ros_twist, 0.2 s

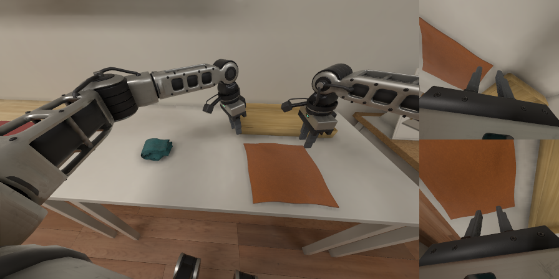R 535 -223 112, 2 -16 -99, 99 16 -1, 32. L 545 18 114, 4 -28 -96, 85 51 -11, 32. Base. Camera 120 19 449, 70 17 -69, 23 -97 0

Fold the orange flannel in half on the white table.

right_twist: {linear: {x: 0.177, y: -0.125, z: -0.070}, angular: {x: -0.14, y: -0.04, z: 0.00}}
right_gripper: {position: 0.032}
left_twist: {linear: {x: 0.057, y: -0.186, z: -0.071}, angular: {x: -0.29, y: -0.41, z: -1.00}}
left_gripper: {position: 0.032}
cmd_vel: {linear: {x: 0.000, y: 0.000}, angular: {z: 0.00}}
